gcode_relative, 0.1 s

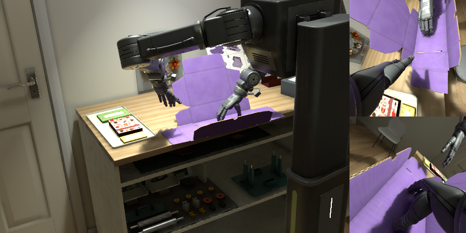R 400 -43 854, 1 1 -100, 21 98 1, 76, tips 12 -4 104, 17 85 104, 3 84 105, -11 84 102, -24 83 88. L 470 237 961, -21 28 -94, -56 75 34, 34, tips 61 -75 68, 21 -118 84, 4 -126 87, -14 -118 87, -34 -103 71. Base. Camera -880 991 1597, 79 -47 -40, -53 -84 -7

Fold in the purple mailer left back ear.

T1 G91 G1 X0.0 Y0.0 Z0.0 A0.0 B0.0 C0.0 S76.2
T2 G91 G1 X0.0 Y0.0 Z0.0 A0.0 B0.0 C0.0 S80.6
T2 M100 (thumb) -22.1 27.5 3.7
T2 M100 (index) -0.5 1.3 1.0
T2 M100 (middle) 0.0 5.2 0.9
T2 M100 (ring) 1.1 2.2 1.3
T2 M100 (little) 2.7 -0.2 -0.1
